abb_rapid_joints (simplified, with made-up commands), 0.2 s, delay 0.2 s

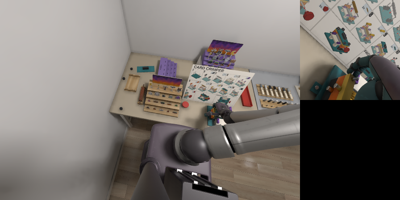R joints 69 55 19 124 -28 -28 -37, 367 -257 89, 1 -19 -98, 100 0 1, 74, tips 15 -2 125, 24 87 125, 7 88 125, -10 43 56, -22 42 51. Torso joints 867. Base. Camera 1 164 880, 42 8 -90, 19 -98 0
MoveAbsJ [69.4,55.4,19.2,123.6,-28.1,-27.6,-37.5], v10, fine, tool0;
g_MoveTo 74.0;
Set_thumb [14.6,-1.5,124.5];
Set_index [23.8,87.4,125.0];
Set_middle [6.5,87.6,125.0];
Set_ring [-9.7,42.6,55.8];
Set_little [-21.7,41.7,51.2];
Set_torso [866.8];
Set_base [0.0,0.0,0.0];

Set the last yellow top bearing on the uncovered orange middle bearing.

MoveAbsJ [69.3,55.3,19.2,123.7,-28.0,-27.7,-37.5], v10, fine, tool0;
g_MoveTo 79.1;
Set_thumb [14.6,-0.1,124.5];
Set_index [23.8,94.1,125.0];
Set_middle [6.5,94.3,125.0];
Set_ring [-9.7,41.0,62.0];
Set_little [-21.3,40.2,55.6];
